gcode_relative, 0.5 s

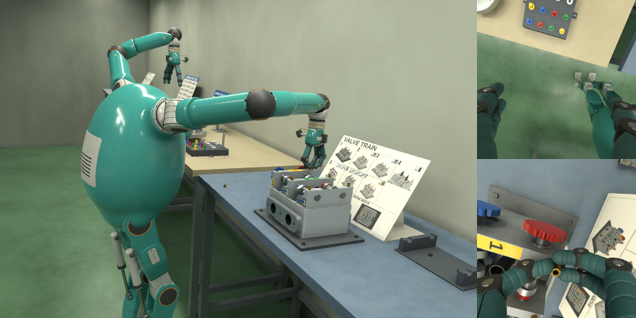R 427 -498 1033, 0 -1 -100, 98 18 0, 1, tips 0 -11 130, 12 4 129, -12 9 130. L 337 430 1256, 0 0 -100, 0 -100 0, 126, tips 0 75 145, 12 -74 147, -12 -74 147. Base. Camera -638 -1468 1400, 58 77 -24, 81 -59 7

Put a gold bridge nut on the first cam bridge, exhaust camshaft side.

T1 G91 G1 X4.9 Y-3.4 Z0.3 A0.5 B-0.2 C-57.3 S0.0
